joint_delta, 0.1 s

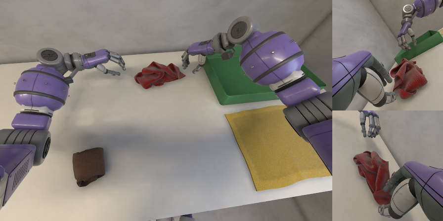R joints 89 29 -49 78 80 -65 -31, 622 -62 97, 7 14 -99, 45 88 16, 30, tips 15 24 124, 21 69 126, 4 69 125, -12 70 121. L joints 58 38 -3 75 102 -71 -68, 589 254 89, 30 -50 -81, -43 69 -59, 22, tips 15 -29 124, 21 -65 126, 4 -65 125, -13 -66 121. Torso joints 381. Base. Head 5 58. Camera 170 6 446, 53 5 -85, 9 -100 0

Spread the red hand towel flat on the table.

R514456503404527499408501t500500500i500499500m500500500r500501500 L538456504394523488415501t500500500i500500500m499501500r500500500 B500500500
